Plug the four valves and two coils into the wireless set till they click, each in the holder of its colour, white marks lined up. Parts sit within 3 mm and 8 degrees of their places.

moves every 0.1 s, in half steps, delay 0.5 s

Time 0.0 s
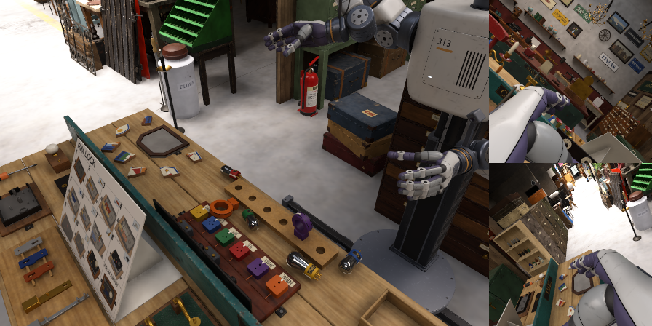C538 R517584487413535465462500593096t515488623i521606624m504606625r487607622l472604602e551530547 L577622399401504514515521597096t515512623i521394624m504394625r487393622l472396602e697671428

hold
B500497502
B500488508
B500477515
B500465523
B499455529
B497446535
B496441539
B494438541
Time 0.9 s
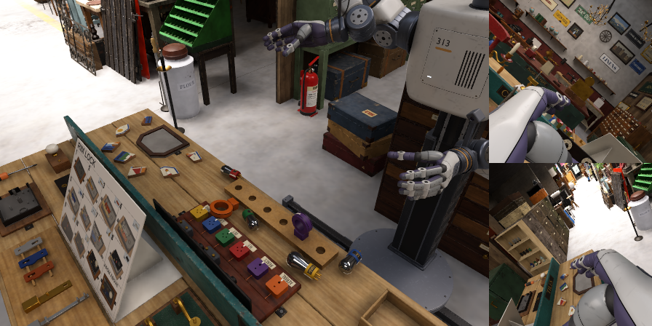C538 R514583487414535462459500591096t515488623i521606624m504606625r487607622l472604602e546530548 L577622401401503511512520597096t515512623i521394624m504394625r487393622l472396602e695671433

B492436542
B490435543
B488439541
B487444538
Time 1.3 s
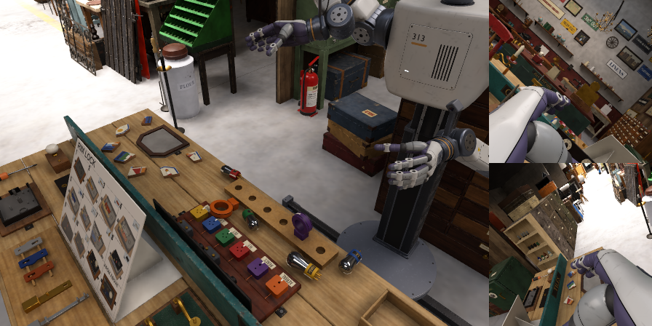C538 R501584490418535454451500587096t515488623i521606624m504606625r487607622l472604602e527530554 L572622410400504502503521598096t515512623i521394624m504394625r487393622l472396602e687671454

B488452533
B489461527
B491471520
B494482513
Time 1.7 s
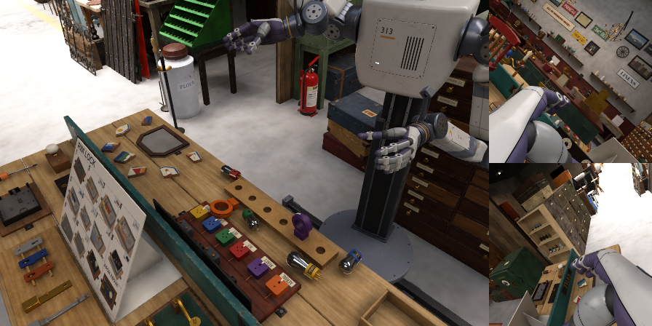C538 R485584494426535443439500579096t515488623i521606624m504606625r487607622l472604602e505530560 L567622425401504488489521597096t515512623i521394624m504394625r487393622l472396602e676671482

B497493506
hold
hold
hold
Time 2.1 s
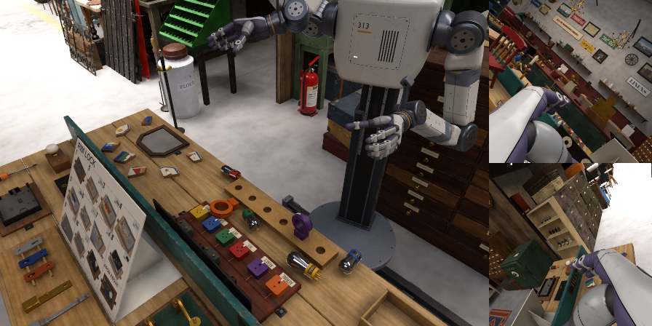C538 R478584496430535438434500575096t515488623i521606624m504606625r487607622l472604602e490530564 L564622434402504481482521596096t515512623i521394624m504394625r487393622l472396602e668671500

hold
hold
hold
hold
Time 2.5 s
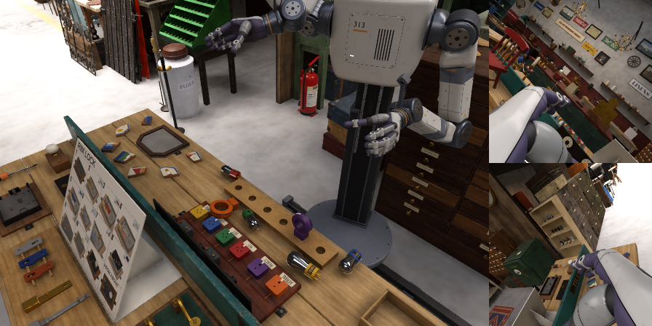C538 R478583496431535437433500574096t515488623i521606624m504606625r487607622l472604602e489530564 L565622434402504480481520596096t515512623i521394624m504394625r487393622l472396602e667671503

hold
R500504498 L500504500
R500514500e500514500 L500514500e500514500
R500530502e500530502 L500530500e500530498
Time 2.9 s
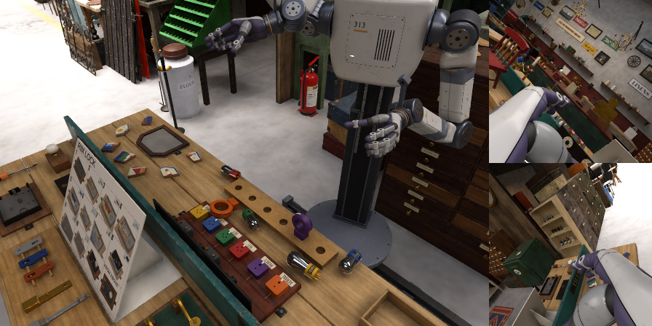C538 R478584496431535437433500574096t515488623i521606624m504606625r487607622l472604602e489530564 L565622434402504480481521596096t515512623i521394624m504394625r487393622l472396602e667671503

R500544502e500544500 L500544500e500544500
R500554500e499548494 L500554500e501546508
R500554498e499546494 L500554500e501546508
R500550500e499546496 L500552500e501546504
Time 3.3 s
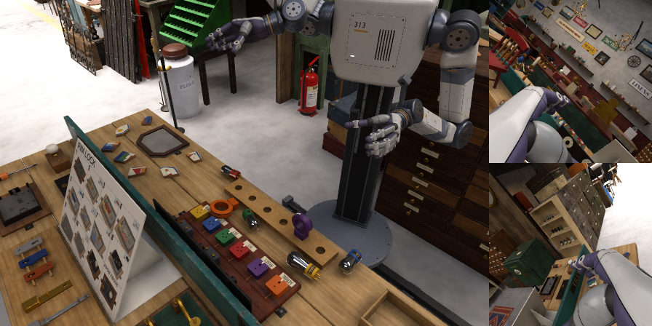C538 R478586496431535437433500574096t515488623i521606624m504606625r487607622l472604602e489530564 L565624434402504480481521596096t515512623i521394624m504394625r487393622l472396602e667671503

R500544500e500544500 L500544500e500544500
R500544500e500544502 L500542500e500544498
R500544500e500544500 L500542500e498544498
R500542500e499544504 L500542500e499544496
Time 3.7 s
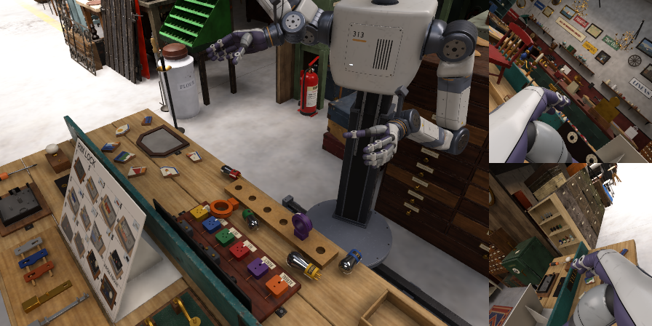C538 R478595496431535437433500574096t515488623i521606624m504606625r487607622l472604602e489540563 L565634434402504480481520596096t515512623i521394624m504394625r487393622l472396602e668681504

R500530500e502542511 L500532500e498544489
R500514500e502526511 L500516500e498528489
hold
hold
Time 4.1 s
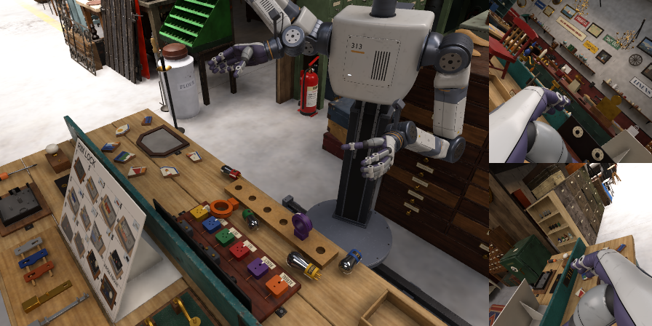C538 R478604496431535437433500574096t515488623i521606624m504606625r487607622l472604602e489549563 L565643434402504480481521596096t515512623i521394624m504394625r487393622l472396602e668690504

hold
hold
hold
hold
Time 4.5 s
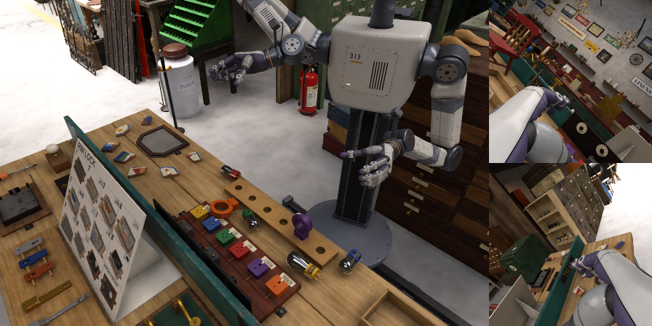C538 R478608496431535437433500574096t515488623i521606624m504606625r487607622l472604602e489554564 L565647434402504480481521596096t515512623i521394624m504394625r487393622l472396602e667696502

R498504502498500498500 L500500500
R497510506497502491500e499502508
R494518509497506485500e498502512
R494526513496508479500e497504518
R495534515493510472500e495510526
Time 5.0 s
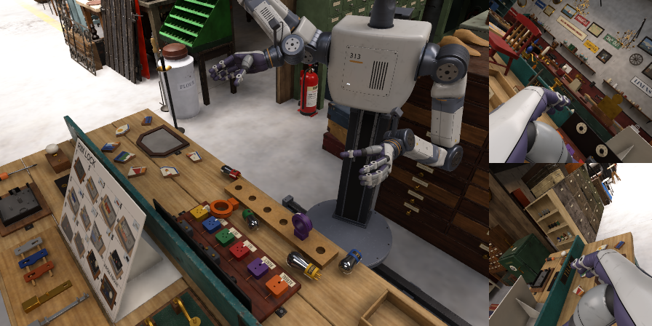C538 R478608496431535437433500574096t515488623i521606624m504606625r487607622l472604602e489554564 L565647434402504480481521596096t515512623i521394624m504394625r487393622l472396602e667695503

R497542518490510466500e494512532
R501548518487512459500e491514537
R509554520484516452500e491518541
R517558519479518446500e492522547
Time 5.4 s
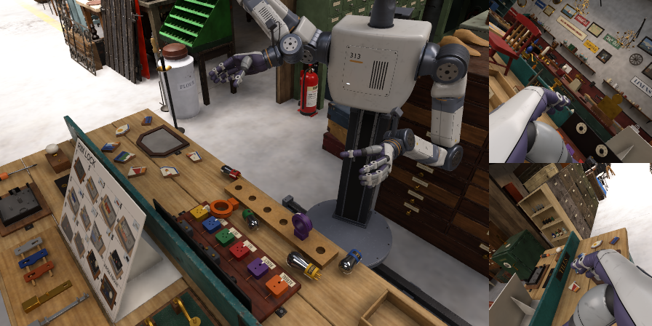C538 R477613498433541439436510577096t515488623i521606624m504606625r487607622l472604602e488555566 L565647434402504480481521596096t515512623i521394624m504394625r487393622l472396602e667695503

R528560515474522439500e489526551
R539558507471524432500e487532551
R553554499467528425500e487538552
R565542487461530420500e486544554
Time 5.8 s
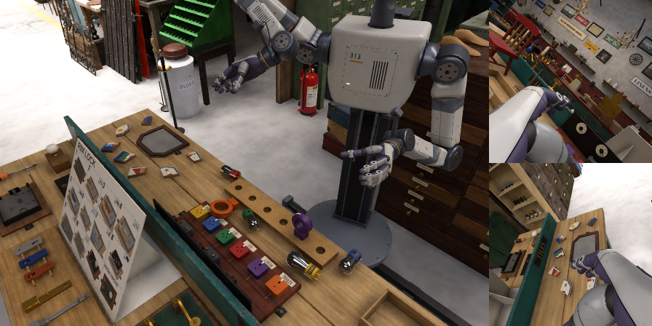C538 R478623502441554440451535580096t515488623i521606624m504606625r487607622l472604602e487558573 L565647434402504480481521596096t515512623i521394624m504394625r487393622l472396602e667695503

R574526474458534415500e486550554
R582506464453538410500e487556552
R584482452452542406500e485562550
R579456441451544400500e484568546
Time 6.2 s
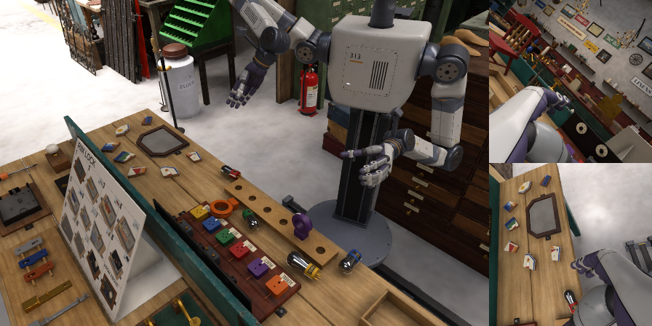C538 R486634503456564437484564576096t515488623i521606624m504606625r487607622l472604602e485564584 L565647434402504480481521596096t515512623i521394624m504394625r487393622l472396602e667695503

R568432435449546396500e485574540
R551406430450550390500e482582533
R530386432453550386500e481588527
R501374437456550383500e483590517
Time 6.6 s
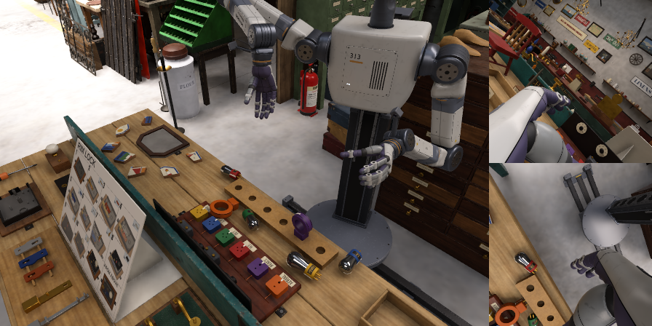C538 R503636496478562425546574548096t515488623i521606624m504606625r487607622l472604602e482574594 L565647434402504480481521596096t515512623i521394624m504394625r487393622l472396602e667695503

R473370444460550379500e484588509
R445376454469548377500e482592497
R422392460476544374500e482592489
R405414465480540373500e483590479
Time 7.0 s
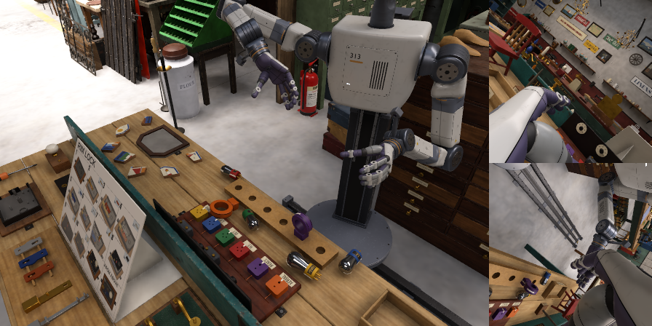C538 R514614480491543410599515498096t515488623i521606624m504606625r487607622l472604602e479589601 L565647434402504480481521596096t515512623i521394624m504394625r487393622l472396602e667695503

R396446465490536374500
R396476465498530376500
R407504461505524377500
R424534458513520380500e487570445
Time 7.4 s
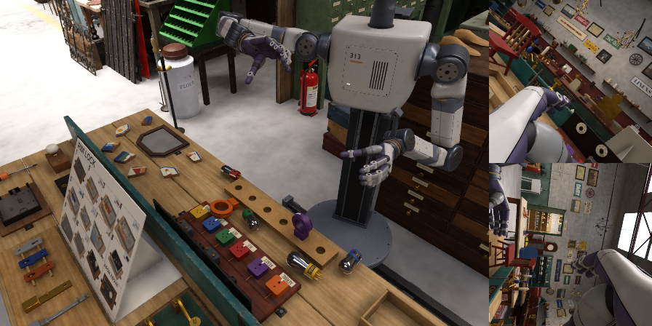C538 R505592472492532406576441474096t515488623i521606624m504606625r487607622l472604602e476606601 L565647434402504480481521596096t515512623i521394624m504394625r487393622l472396602e667695503

R447556454522514386500e488566439
R476574451529506393500
R503584450534500400500
R523590449539496405500
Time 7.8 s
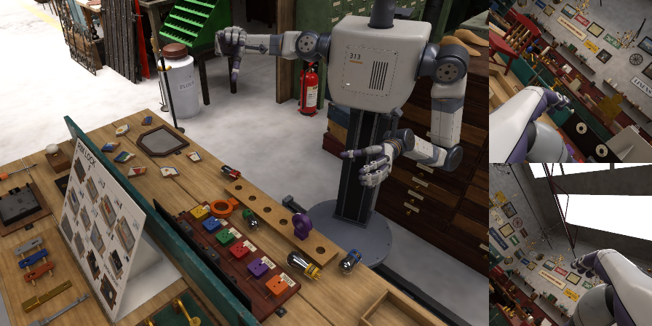C538 R485586465501534406497406466096t515488623i521606624m504606625r487607622l472604602e473620594 L565647434402504480481521596096t515512623i521394624m504394625r487393622l472396602e667696502

R533600449545496406500
R538612448549498405500e504548418
R542616448553498410500e511552415
R551612454553496418500e515546417
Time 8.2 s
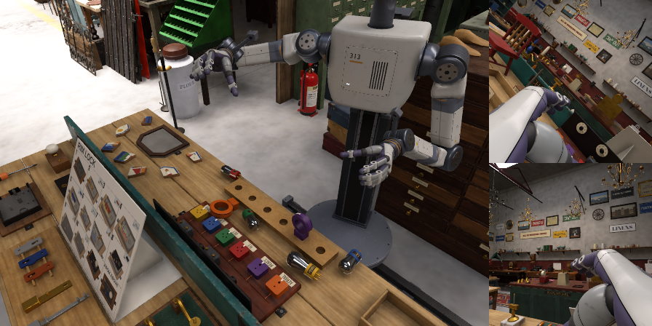C538 R480600455526542413433443452096t515488623i521606624m504606625r487607622l472604602e471632582 L565647434402504480481521596096t515512623i521394624m504394625r487393622l472396602e667696503

R561598464551496428500e516536424
R570582474550494438500e516528430
R572568482548492448500e519526436
R571558490544490455500e521522441
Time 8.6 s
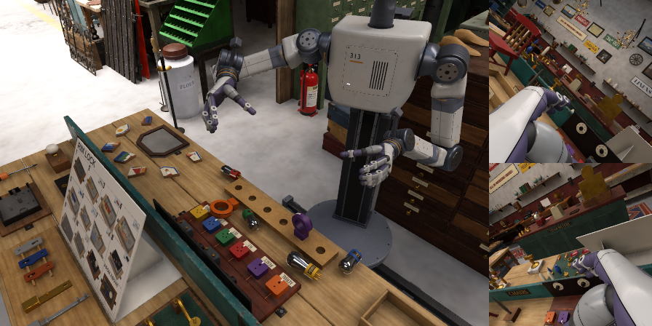C538 R488621445556541428419512443096t515488623i521606624m504606625r487607622l472604602e472641566 L565647434402504480481521596096t515512623i521394624m504394625r487393622l472396602e667695503

R566546495539490462500
R557536498534490469500
R549524500527490476500
R540518501522492481500
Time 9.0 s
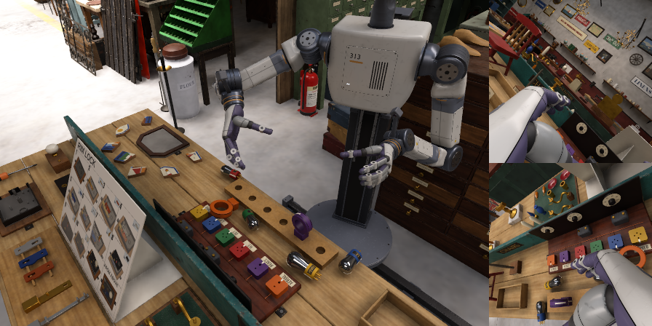C538 R503639440576532444439565454096t515488623i521606624m504606625r487607622l472604602e475648551 L565647434402504480481521596096t515512623i521394624m504394625r487393622l472396602e667695503

R528512501517494487500
R516508501509496494500
hold
R502500502502500500500
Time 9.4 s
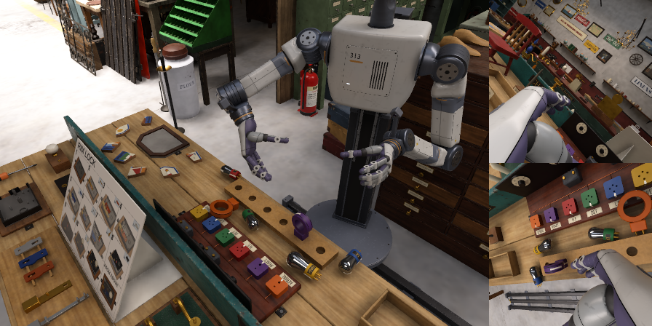C538 R515646440587525457460586469096t515488623i521606624m504606625r487607622l472604602e478651543 L565647434402504480481521596096t515512623i521394624m504394625r487393622l472396602e667695503

hold
R500500500500500500500
hold
hold
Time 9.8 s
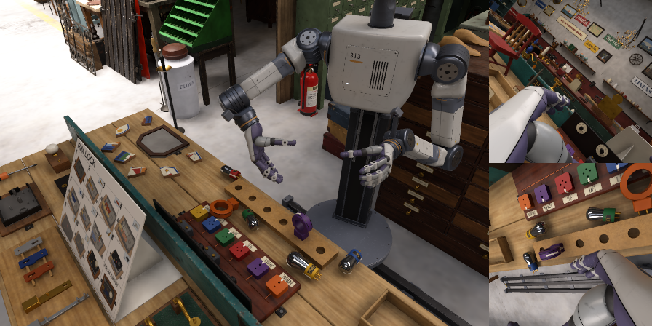C538 R519648440589523461466591475096t515488623i521606624m504606625r487607622l472604602e480651540 L565647434402504480481521596096t515512623i521394624m504394625r487393622l472396602e667695503

Li501500500r500505501
Lm501500500r500528499l501515506
Li502500500m502500500r501559478l505546502
Lr502557452l507562477
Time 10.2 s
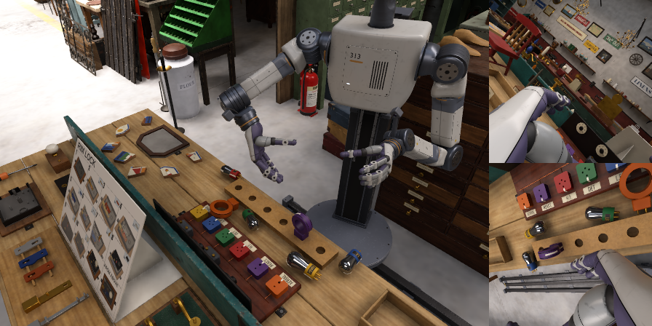C538 R519648440589523461466591476096t515488623i521606624m504606625r487607622l472604602e480651540 L565647434402504480481521596096t515512623i521394624m504394625r487393622l472396602e667695503

Lr503531449l505545453
Lr501507469l502516461
Ll500500480
hold
L498498498499504494500t500491501i500512501m500509500r500500499l501500497
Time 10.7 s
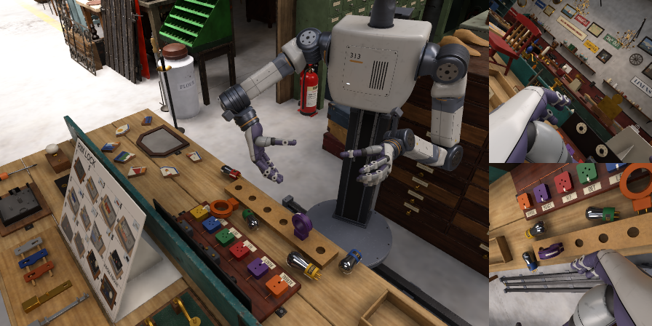C538 R519648440589523461466591476096t515488623i521606624m504606625r487607622l472604602e480651540 L565647434402504480481521596096t515512623i523395624m505394625r487443609l475431608e667695503

L496496489500512480500t500488501i500515501m500512500
L488500474498520463500t500486501i501513500m500512500
L473514446497528449500t500488500i501511500m500512500
L459530422496532440500t500488500i500512500m500512500
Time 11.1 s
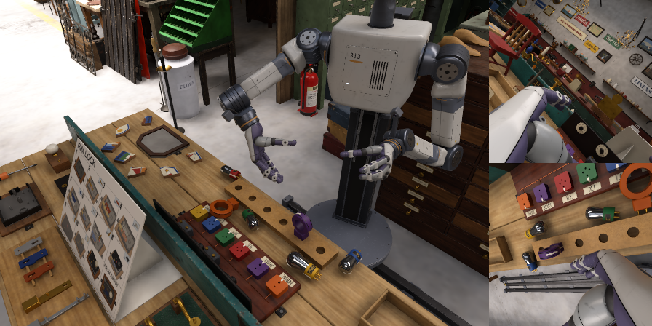C538 R519648440589523461466591476096t515488623i521606624m504606625r487607622l472604602e480651540 L565647434402504480481521596096t515512623i523394624m506394625r490460567l478461562e667695503

L449538408498530443500t500488500i500512500m500512500
L446544405499526447500t500489500i500506500m500512500
L444546405498524453500t500491500i500505500m500505500
L443548407498524455500t500498500i500504500m500505500
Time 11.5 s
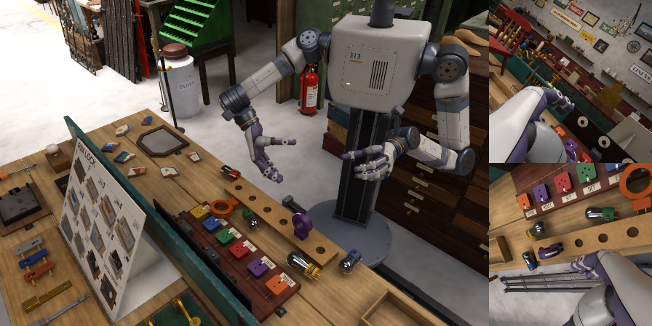C538 R519648441589523461466591476096t515488623i521606624m504606625r487607622l472604602e480651540 L563647431403520489494524597075t515498624i524411625m506407625r490460566l479461560e675687477

L441552406498524455500t500497500i500503500
L439552410498524455500t501492499i499505500m500506499r500500499l500500499
L436554412498524455500t500499500i500501500m501501500r501500500
L439554418496526453500t500501500i500499500
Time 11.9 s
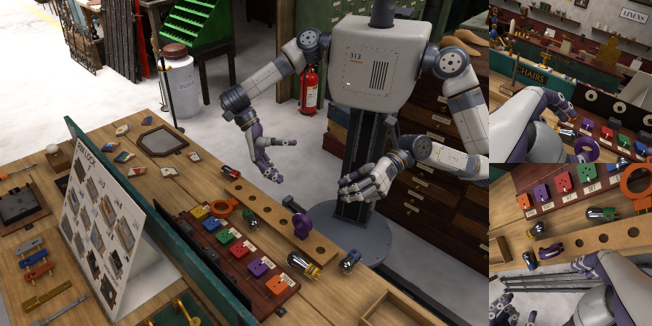C538 R519648440589523461466591476096t515488623i521606624m504606625r487607622l472604602e480651540 L553657414417555507523522595046t515484624i524423625m506423625r490460566l479461560e673667448

L443552429497528449500
L451546445497528451500
L463534467496524455500r499500500l500500501
L478522486496518465500
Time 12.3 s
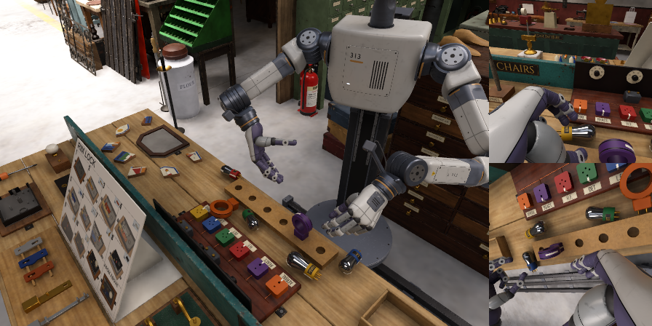C538 R520648440589523461466591476096t515488623i521606624m504606625r487607622l472604602e480651540 L543668395440578519544512589035t516477624i523428625m506428625r490460566l478461559e656653434

L491510496
hold
hold
L500502500500500500500
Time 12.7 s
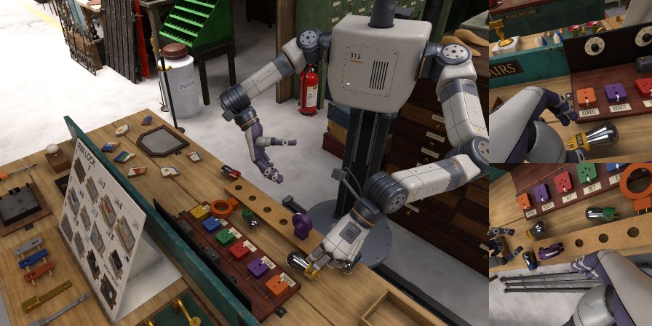C538 R519648440589523461466591476096t515488623i521606624m504606625r487607622l472604602e480651540 L534679381478594526562493578039t515480624i524426625m507426625r490460566l478461559e631640430

hold
hold
L499514504
L499530506
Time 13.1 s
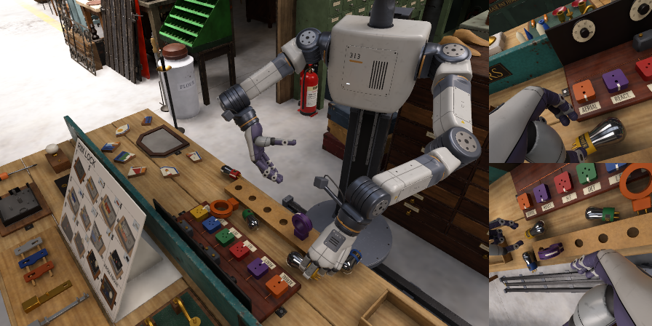C538 R519648440589523461466591476096t515488623i521606624m504606625r487607622l472604602e480651540 L533680381487596526565489575039t515480624i524426625m507426625r490460566l478461560e625637431

L499542506
L499542504
L497538504
L497536506
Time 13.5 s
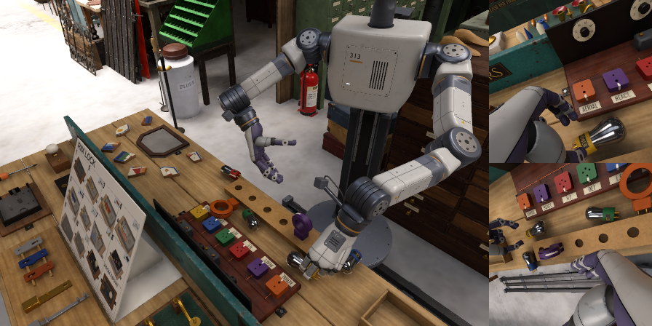C538 R519648440589523461466591476096t515488623i521606624m504606625r487607622l472604602e480651540 L533681381487596526565489575039t515480624i524426625m507426625r490460566l478461560e625637431

L499524504
hold
hold
hold
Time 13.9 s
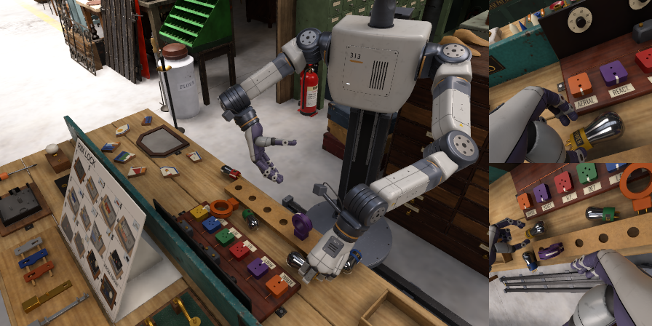C538 R519648440589523461466591476096t515488623i521606624m504606625r487607622l472604602e480651540 L533689382487596526565489575039t515480624i524426625m507426625r490460566l478461560e625641433

L500502500t499495500i500505500m500505500
hold
L500502502i500505500m500505500
Lt500499500i500505500
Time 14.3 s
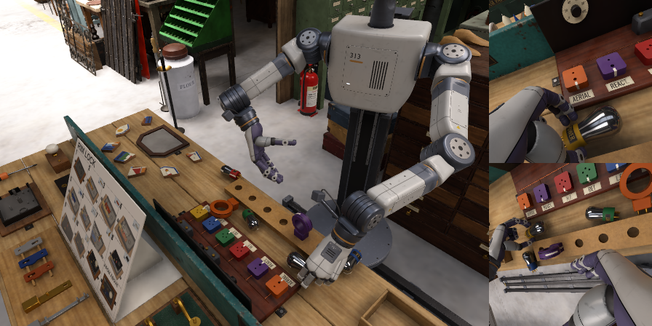C538 R519648440589523461466591476096t515488623i521606624m504606625r487607622l472604602e480651540 L533693383487596526565489575038t516480624i524426625m507426625r490460566l478461560e624643433

Lt500501500i500506500m499500500
Lt501497499i500501499m499502499
Lt501489498i499502499m500504499r500499498l501499498
Lt502484497i499504499m500507498r500500497
Lt501485497i499507499l501499497
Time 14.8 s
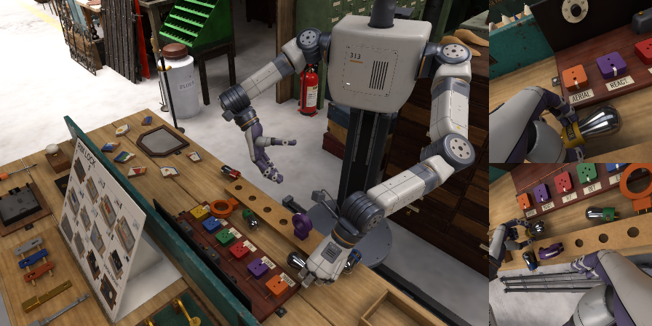C538 R519648440589523461466591476096t515488623i521606624m504606625r487607622l472604602e480651540 L532693383487596526565489575030t515477624i524432626m507431626r490460566l478461560e624643434

Li499508498m500508497r500500497
Lr500500497l501500498
Lr500500497l500500498
Lr500500497l500500498
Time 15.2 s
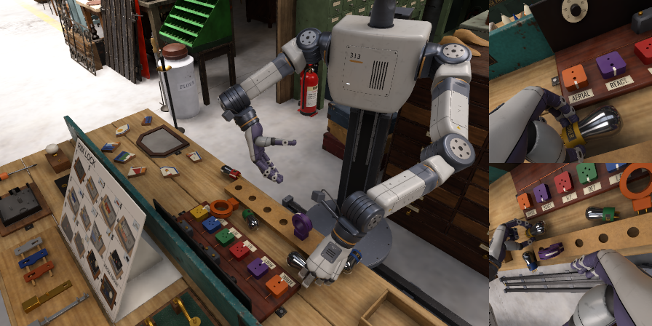C538 R519648440589523461466591476096t515488623i521606624m504606625r487607622l472604602e480651540 L533693383487596526565489575028t515475624i523432626m506431625r490460565l479460558e624643434

hold
Ri501500500r500492501l500499501 Lr500499497l500499498
Ri502500500m501500500r500462496l502480507
Ri502500500m502500500r502438471l505448498
Rr502449450l507439471 Lr500499498l500499498
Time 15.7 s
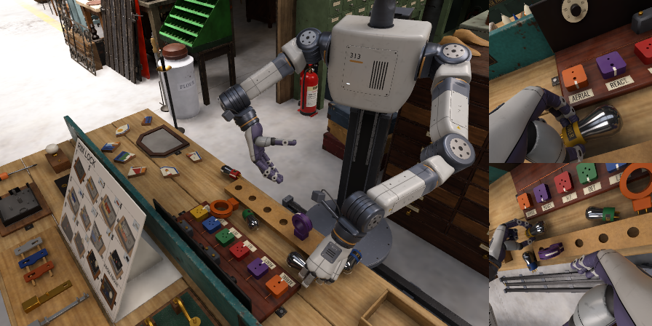C538 R519648440589523461466591476096t515488623i521606624m504606625r487607622l472604602e480651540 L533693383487596526565489575028t515475624i523433625m507432625r490460560l479460555e624643433

Rr503476452l505461452
Rl502488465
Rl500501484 Lr500498499
Rr500500498l500501496
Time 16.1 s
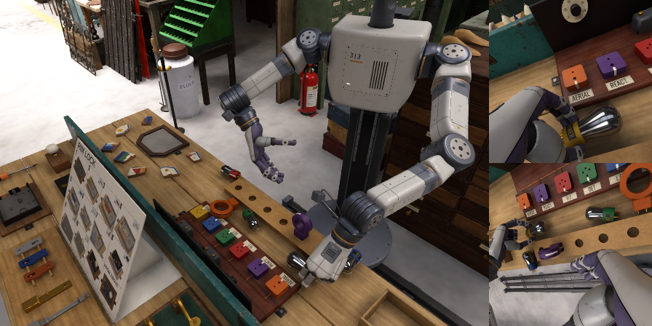C538 R519648440589523461466591476096t515488623i523605624m505606625r487578621l473590608e480651540 L533693383487596526565489575028t515475624i523433625m507432625r490459558l478459553e624643434

R495502493t500511501i500485501m500488500l500501497 L500490500
R488504478t500512501 L500474500e510482492
R479512458t500513501i501488500m500488500 L502458502488500510500e539494485
R474524439t500512500i501489500m500488500 L503450507473502526500
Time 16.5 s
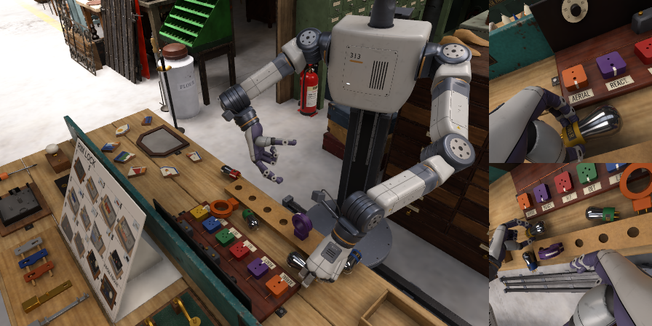C538 R519648440589523461466591476096t515488623i523606624m506606625r490540567l479538564e480651540 L533693383487596526565489575028t515475624i523433625m507432625r490458556l478458551e624643434

R475536424t500512500i500495500m500488500 L505444517461504538500
R476542417t500504500i500495500m500495500 L501430527456506543500
R478546417t500504500m500496500 L498424534456506543500
R481544422t500512499i499493500m500494499r500500499l501500499 L495422538456506543500
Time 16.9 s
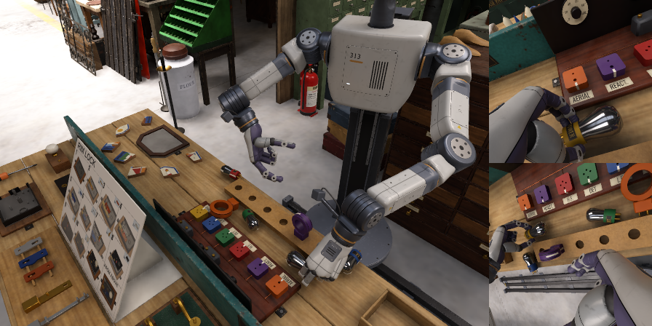C538 R518648438589523461466591476080t515499624i523591625m506595625r490540566l478539560e480651536 L532690383486596525565490575028t515475624i523433625m507432625r490457556l478458551e627641432

R491536435t500502500i500499500m500498500r500501500l501500500 L496436534458506543500
R499526449 L497452528458506543500
R504514466 L500474520461506538500
L500494512468504531500
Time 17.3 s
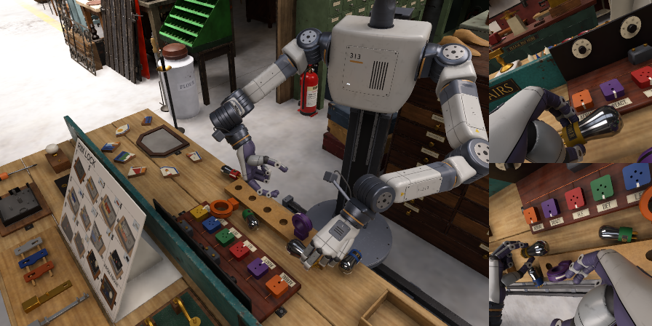C538 R513656422590523462466591476060t515509625i524583625m506584625r490540566l478539560e486650524 L532677385462593499565527571028t515475624i523433625m507432625r490457556l478458551e646649432

L499504506480502521500
hold
L500502500498500502500
hold
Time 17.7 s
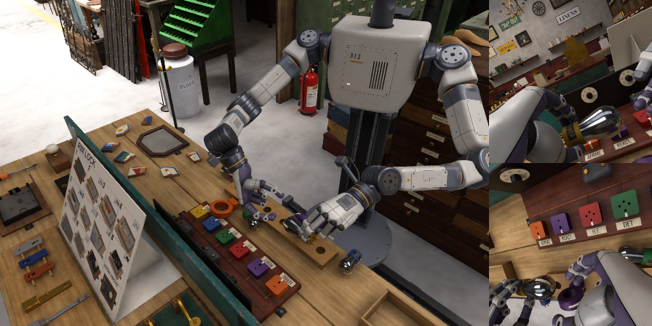C538 R511662410590523462466591476054t515513624i524581625m506581625r490541566l479539560e491648514 L530664391437574476554564555028t515475624i523433625m507432625r490457556l478458551e653662439

hold
R512502488496498499500
R522504478494496501500
R532504471494496501500
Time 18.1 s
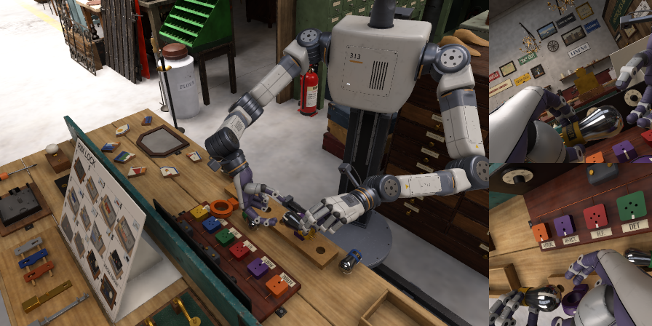C538 R511663409589523461466591476055t515512625i524582625m506582625r490541566l479539560e491648514 L530663392428562468546576545028t515475624i523433625m507432625r490457556l478458551e652669445

R532502471
R531504475
R526502478
R515502486
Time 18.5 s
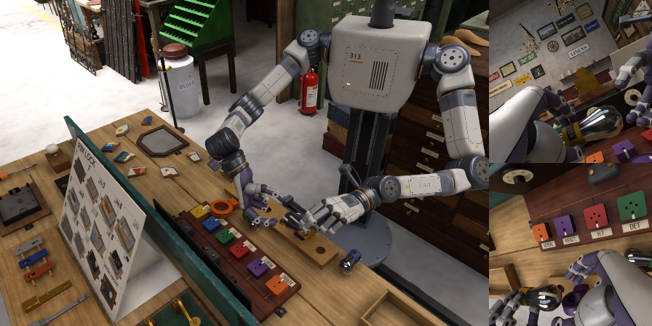C538 R513663408590522462466590474055t515512625i524582625m506582625r490541566l479539560e493648513 L530664392429562468546576545028t515475624i523433625m507432625r490457556l478458551e652669445

hold
R500500500
hold
hold
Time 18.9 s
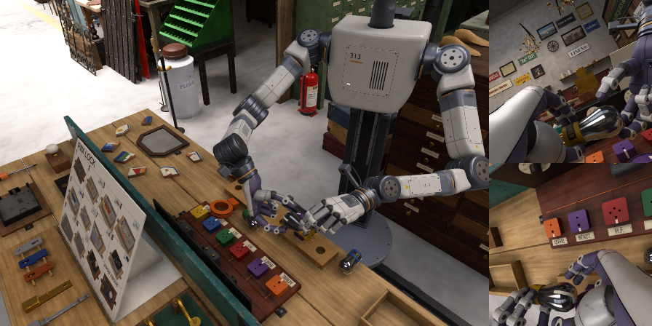C538 R519664402590522463466590472055t515512625i524582625m506582625r490541566l479539560e497648508 L530664392429562468546576545028t515475624i523433625m507432625r490457556l478458551e652669445

R502500500500498500500t500504500i500495500m500495500
hold
Rt500504500i500495500m501495500
Rt500504500i500495500m501495500
Rt500504500i500495500m500495500
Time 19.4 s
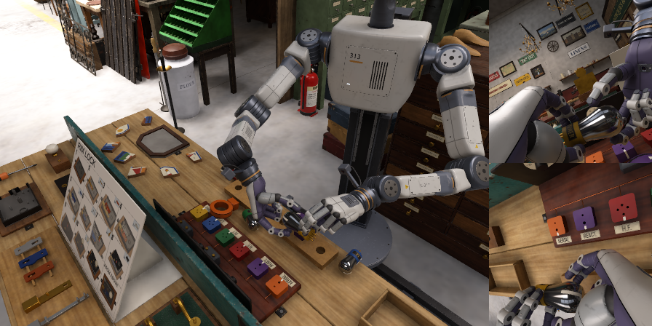C538 R520664401590522463466590472055t515512625i524582625m506582625r490541566l479539560e497648508 L530664392429562468546576545028t515475624i523433625m507432625r490457556l478458551e652669445

R500500498t500504500i500495500m500501500
Rt500504500i500495500m500502500
Rt500505500i500499500
Rt500501500i500498500m500498500
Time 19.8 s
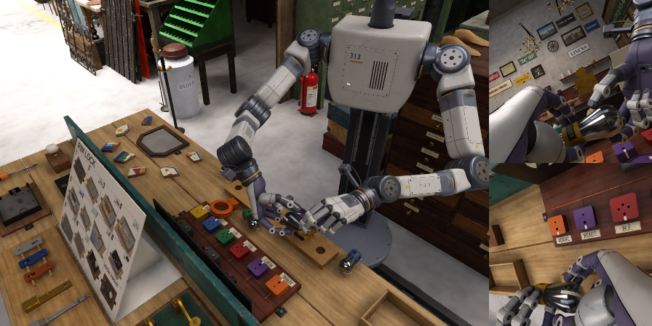C538 R520664401590522463467590471045t515516625i524575626m507576626r490541566l479539560e497647507 L530664392428562468546576545028t515475624i523433625m507432625r490457556l478458551e652669445

Rt500506499i499495499m500495499r500500499l500500499
Rt501510498i499492498m500493498r500500497l500500497
Rt501512497
Rt501509498i499494499m500496499r500500497l501500497
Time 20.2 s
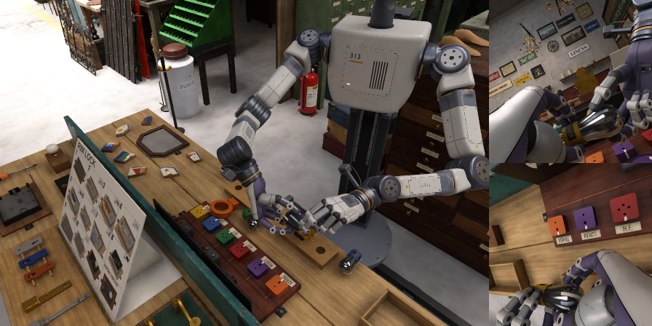C538 R520664401590522463466590471039t515520625i524573626m506576626r490541566l479539560e498647507 L530664392428562468546576545028t515475624i523433625m507432625r490457556l478458551e653669445

Rr500500497
Rr500500497l500500498
Rr500500497l500500498 Lt500493498i500503499m499504499
Lt501500500i500501500m500501500
